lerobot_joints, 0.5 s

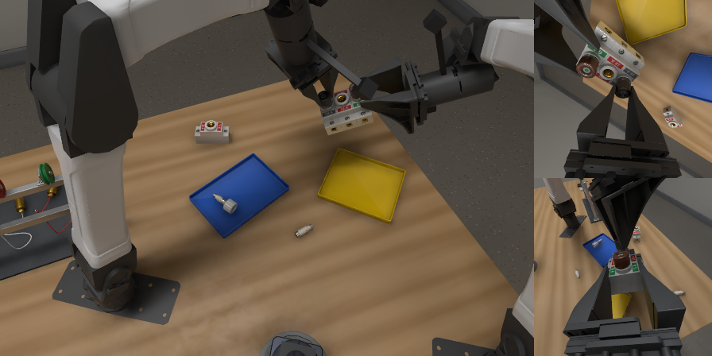R joints 12 35 81 67 21 80, 419 -42 973, -22 91 -36, 96 28 10, 45. L joints 34 18 77 63 92 79, 399 23 967, 34 -19 -92, -64 67 -37, 22. Camera -72 20 1400, 55 12 -83, 21 -98 0
{"right_j1.pos": 12.4, "right_j2.pos": 35.4, "right_j3.pos": 80.5, "right_j4.pos": 67.5, "right_j5.pos": 21.0, "right_j6.pos": 79.9, "right_grip.pos": 59, "left_j1.pos": 34.3, "left_j2.pos": 17.6, "left_j3.pos": 76.9, "left_j4.pos": 62.7, "left_j5.pos": 91.9, "left_j6.pos": 78.9, "left_grip.pos": 29}

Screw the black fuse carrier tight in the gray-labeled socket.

{"right_j1.pos": 12.4, "right_j2.pos": 35.4, "right_j3.pos": 80.5, "right_j4.pos": 67.5, "right_j5.pos": 21.0, "right_j6.pos": 79.9, "right_grip.pos": 46, "left_j1.pos": 34.4, "left_j2.pos": 17.1, "left_j3.pos": 77.9, "left_j4.pos": 58.7, "left_j5.pos": 90.8, "left_j6.pos": 61.3, "left_grip.pos": 15}
